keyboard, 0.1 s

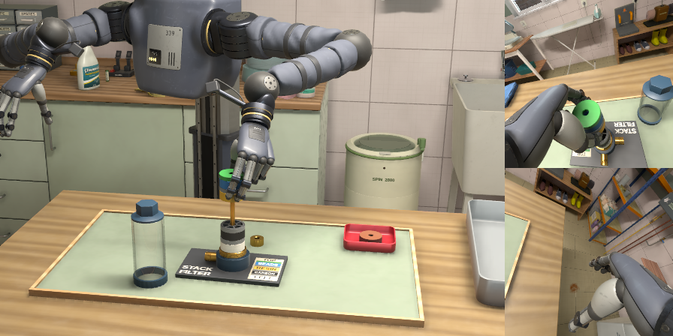R -509 452 1604, 0 100 0, -58 0 -81, 96, tips 15 -12 123, 21 106 124, 4 106 125, -13 107 122, -28 104 102. L -39 510 1348, -32 94 -11, -18 5 98, 42, tips 15 -17 124, 24 -74 126, 6 -75 125, -10 -42 56, -22 -41 51. Base. Camera 693, 0 33 95, 100 0 0

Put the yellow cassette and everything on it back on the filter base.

L> f2 x15
